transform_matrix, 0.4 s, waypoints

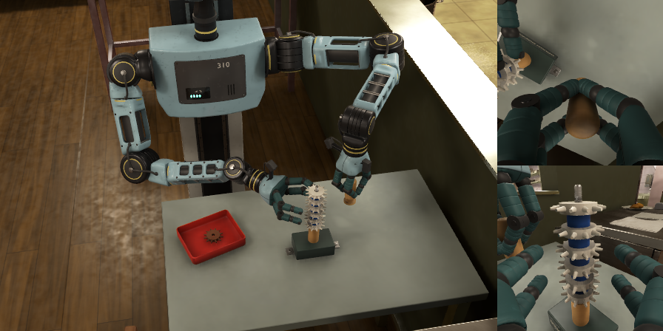R 491 196 153, 71 70 -3, 70 -71 -1, 72, tips 19 -45 130, 19 43 131, -19 44 130, -19 -45 130. L 464 318 162, 0 0 -100, -55 83 0, 0, tips 19 4 130, 19 -7 131, -19 -5 129, -19 10 129. Base. Camera 1501 -85 1200, -75 10 -66, 16 99 -3
right matrix: 0.029 0.704 0.710 0.491 0.019 -0.710 0.703 0.196 0.999 -0.007 -0.034 0.153; gripper: 0.072; thumb: 0.019 -0.045 0.130; index: 0.019 0.043 0.131; middle: -0.019 0.044 0.130; ring: -0.019 -0.045 0.130
left matrix: -0.833 -0.554 0.002 0.464 -0.554 0.833 0.002 0.318 -0.003 0.000 -1.000 0.162; gripper: 0.000; thumb: 0.019 0.004 0.130; index: 0.019 -0.007 0.131; middle: -0.019 -0.005 0.129; ring: -0.019 0.010 0.129
base: 0.000 0.000 0.000

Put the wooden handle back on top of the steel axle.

right matrix: 0.009 0.703 0.711 0.440 0.008 -0.711 0.703 0.146 1.000 0.000 -0.012 0.173; gripper: 0.066; thumb: 0.019 -0.042 0.131; index: 0.019 0.041 0.132; middle: -0.019 0.041 0.131; ring: -0.019 -0.042 0.131
left matrix: -0.840 -0.542 0.002 0.490 -0.542 0.840 0.002 0.255 -0.003 0.000 -1.000 0.287; thumb: 0.018 -0.010 0.123; index: 0.019 0.014 0.119; middle: -0.019 0.011 0.120; ring: -0.019 -0.005 0.122
